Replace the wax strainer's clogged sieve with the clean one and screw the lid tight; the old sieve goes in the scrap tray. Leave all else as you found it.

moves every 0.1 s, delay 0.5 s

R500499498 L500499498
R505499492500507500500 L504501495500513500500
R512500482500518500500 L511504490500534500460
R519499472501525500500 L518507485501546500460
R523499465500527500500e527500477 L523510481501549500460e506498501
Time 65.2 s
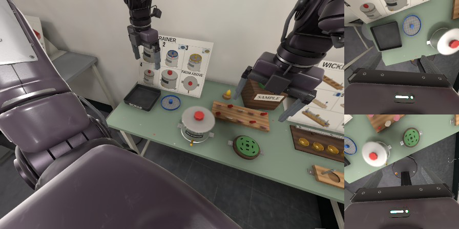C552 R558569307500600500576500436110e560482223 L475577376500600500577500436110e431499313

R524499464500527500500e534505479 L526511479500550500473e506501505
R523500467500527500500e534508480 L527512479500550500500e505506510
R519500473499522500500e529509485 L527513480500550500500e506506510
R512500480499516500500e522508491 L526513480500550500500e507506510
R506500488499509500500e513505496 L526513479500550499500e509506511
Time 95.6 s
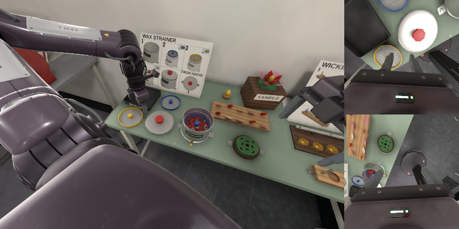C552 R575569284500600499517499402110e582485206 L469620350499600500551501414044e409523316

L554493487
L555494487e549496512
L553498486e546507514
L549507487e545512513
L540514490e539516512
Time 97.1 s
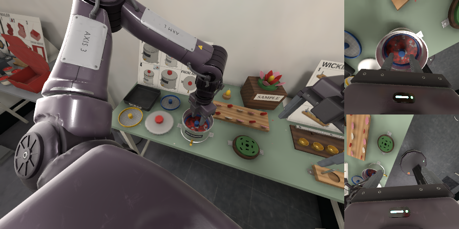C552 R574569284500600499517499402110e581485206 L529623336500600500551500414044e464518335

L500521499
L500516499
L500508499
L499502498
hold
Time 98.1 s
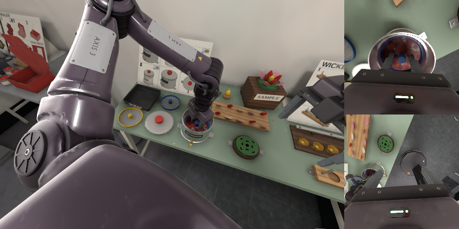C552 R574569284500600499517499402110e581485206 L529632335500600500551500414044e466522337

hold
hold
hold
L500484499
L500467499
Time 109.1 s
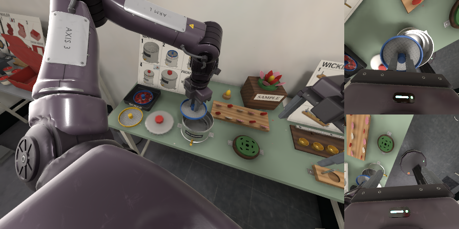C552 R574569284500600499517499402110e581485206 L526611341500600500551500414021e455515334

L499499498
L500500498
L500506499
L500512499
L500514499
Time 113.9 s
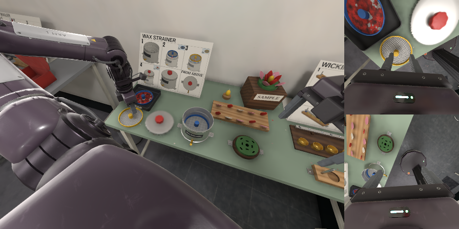C552 R574569284500600499517500402110e582485206 L450627355500600500551500414044e405521309

hold
hold
hold
L500510499
L500521499
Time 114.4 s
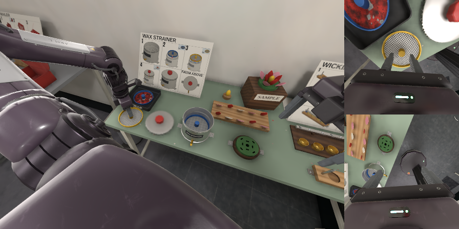C552 R575569284500600499517499402110e582485206 L445635356500600500551500414044e404523309

L500522499
L500516499
L500508498
hold
hold
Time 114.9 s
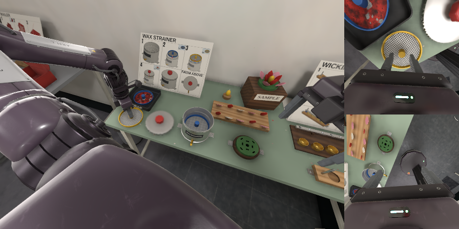C552 R575569284500600499517499402110e582485206 L445636356500600500551500414044e404524310

L500498498500500500469
hold
hold
hold
L500499499
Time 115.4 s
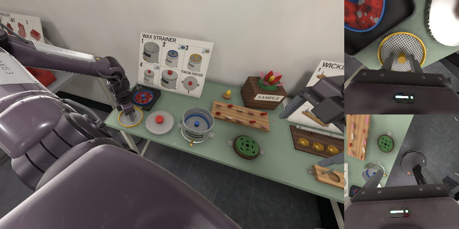C552 R575569284500600499517499402110e582485206 L445644356500600500551500414044e405528313

hold
hold
hold
L500483499
L501466498
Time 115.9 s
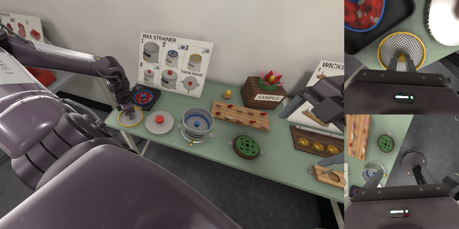C552 R575569284500600499517499402110e582485206 L445644356500600500551500414022e405528313

L505455497
L512452495
L527459492500500500500
L541471489
L549482488e511510522
L552489487e519507528
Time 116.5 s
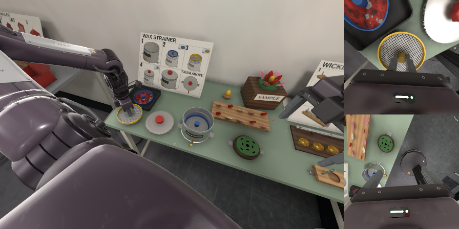C552 R575569284500600499517499402110e582485205 L445637355500600500551500414021e404524310

L550492487e525500528
L548492488e531490524
L549492487e538481521
L552491486
L554491487
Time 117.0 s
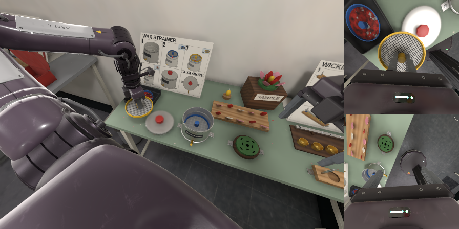C552 R575569284500600499517499402110e582485206 L465618351500600500551500414021e406521311

L555491487
L554491486
L554491487e548494511
L553494487e545507515
L550499487e543513515
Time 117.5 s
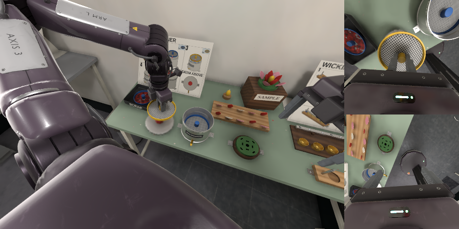C552 R574569284500600499517499402110e582485206 L489614345499600500551501414021e425515323

L538505490e536511510
L523510494
L510508497
L503502498
hold
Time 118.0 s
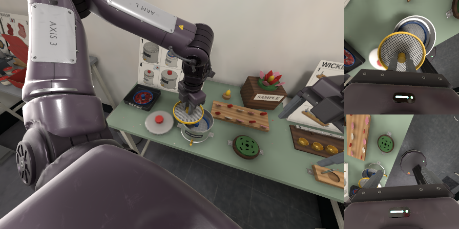C552 R574569284500600499517499402110e581485206 L518611338499600500551500414021e450510330

L499499499
hold
hold
hold
L499500500
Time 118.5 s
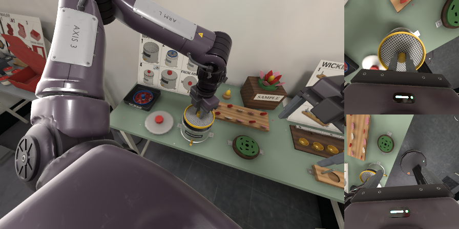C552 R574569284500600499517499402110e581485206 L530614335500600500551500414021e461513333

hold
hold
L499505498
L499511497
L499513497
L500511498
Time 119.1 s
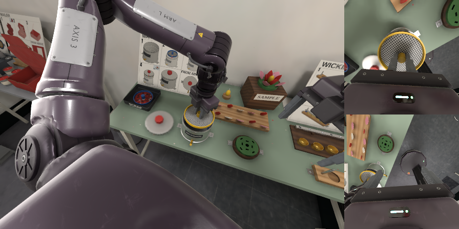C552 R574569284500600499517499402110e581485206 L530614336500600500551500414021e461513333

L499511499
L499513499
L500513499
L500511499500500500513
L500506499
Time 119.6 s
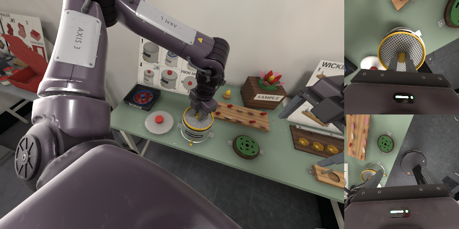C552 R574569284500600499517499402110e581485206 L529619335500600500551500414021e462515334

hold
hold
hold
hold
L498483499
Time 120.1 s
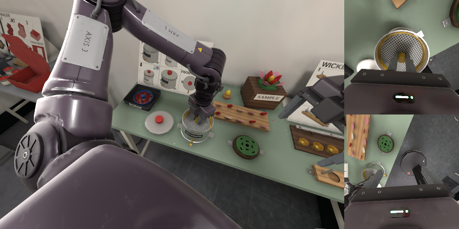C552 R574569284500600499517499402110e581485206 L529626335500600500551500414021e464518335

L493469500500499500532
L476470504500498500500
L459480508
L450493511500499500500
L447505512e452515497
L447511512500498501500e452521496
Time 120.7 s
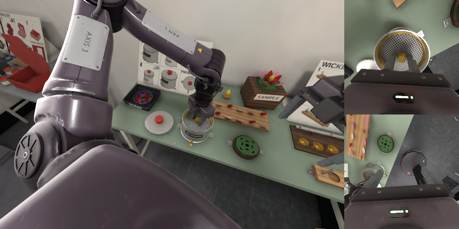C552 R574569284499600499517499402110e581485206 L529624335500600500551500414034e463517335

L449513511
L453518510
L459522508501499501500
L473523504e484513495
L486520502e498502499
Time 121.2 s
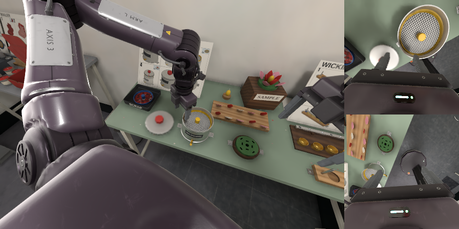C552 R574569284500600499517499402110e581485206 L508616340501600500553500415066e440517332

L495510501e502499501
L499502499e501499501
Le502498501
hold
hold
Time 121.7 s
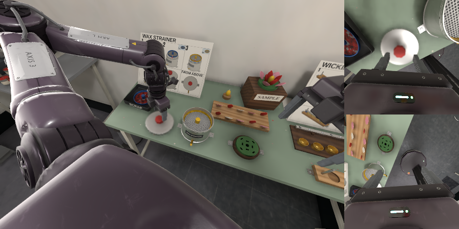C552 R574569284500600499517499402110e582485206 L486626345500600500555500417066e420530327

hold
L500511499
L500523499
L500524500
L500517500500500499500
